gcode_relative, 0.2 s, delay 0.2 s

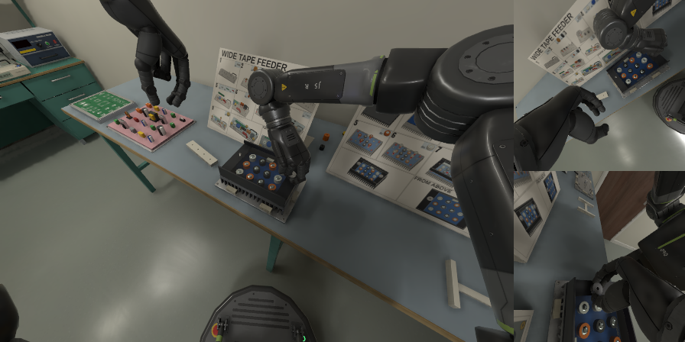R 449 -62 94, -1 0 -100, -83 -56 1, 18, tips 13 31 124, 25 64 126, 6 65 125, -10 43 56, -22 42 51. L 441 200 302, -36 23 -91, -82 40 42, 23, tips 15 -28 124, 23 -66 125, 7 -66 126, -10 -41 66, -21 -40 59. Base. Head 4 42. Camera 147 7 457, 64 5 -77, 7 -100 -1

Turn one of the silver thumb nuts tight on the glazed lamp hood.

T1 G91 G1 X0.2 Y-0.1 Z-0.7 A-0.1 B-0.4 C-0.9 S18.1
T1 M100 (thumb) -5.7 -8.2 2.0
T1 M100 (index) 0.9 6.1 2.1
T1 M100 (middle) 0.0 5.0 2.0
T2 G91 G1 X0.0 Y0.0 Z0.0 A0.0 B0.0 C0.0 S23.1
